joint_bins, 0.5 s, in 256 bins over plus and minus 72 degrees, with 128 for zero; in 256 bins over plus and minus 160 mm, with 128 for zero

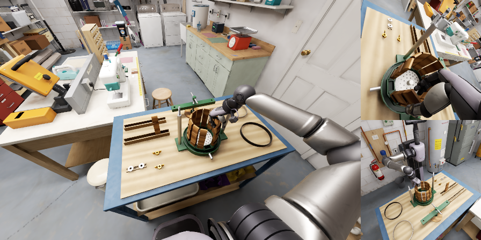R joints 141 79 42 108 -75 -67 -13, 441 -290 1051, -20 -12 -97, 77 59 -23, 29, tips 10 7 105, 18 48 105, 3 48 105, -8 34 56. Torso joints 827. Base. Head -16 47. Camera 127 -25 1499, 65 -18 -73, -27 -96 0

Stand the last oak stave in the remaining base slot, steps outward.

120 91 134 114 138 138 154 89 128 128 128 128 128 128 128 128 128 128 128 128 128 128 128 128 128 128
